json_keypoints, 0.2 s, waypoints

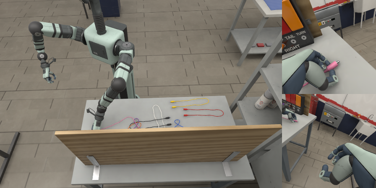R 404 -290 154, -11 41 -91, 97 26 0, 10, tips 14 24 91, 15 55 92, 5 37 63, -9 34 56. L 570 168 -2, 32 -42 -85, -79 -61 0, 6, tips 15 -26 91, 15 -53 91, 5 -37 62, -8 -34 55. Base. Camera 883 791 1247, -51 -30 -81, -48 88 -3
{"right": {"points": [417.1, -338.7, 262.4, 389.4, -293.5, 153.7, 418.1, -285.7, 153.7], "thumb": [14.4, 23.5, 90.8], "index": [14.8, 55.1, 91.7], "middle": [5.3, 36.6, 62.6], "ring": [-8.5, 33.9, 55.9]}, "left": {"points": [532.3, 218.1, 100.7, 560.0, 160.2, -1.5, 580.6, 176.0, -1.6], "thumb": [14.8, -26.0, 90.6], "index": [14.8, -52.5, 91.4], "middle": [5.1, -36.5, 62.5], "ring": [-8.4, -34.0, 55.2]}, "base": [0.0, 0.0, 0.000]}

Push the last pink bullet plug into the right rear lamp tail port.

{"right": {"points": [417.0, -338.8, 262.5, 389.3, -293.6, 153.9, 418.2, -285.8, 153.8], "thumb": [14.4, 22.9, 90.4], "index": [14.8, 55.3, 91.8], "middle": [5.3, 36.4, 63.1], "ring": [-8.5, 33.8, 56.3]}, "left": {"points": [532.1, 218.1, 100.5, 560.1, 160.4, -1.7, 580.2, 175.8, -1.8], "thumb": [14.7, -26.9, 90.7], "index": [15.2, -52.6, 91.6], "middle": [5.1, -36.5, 62.7], "ring": [-8.4, -33.9, 55.7]}}
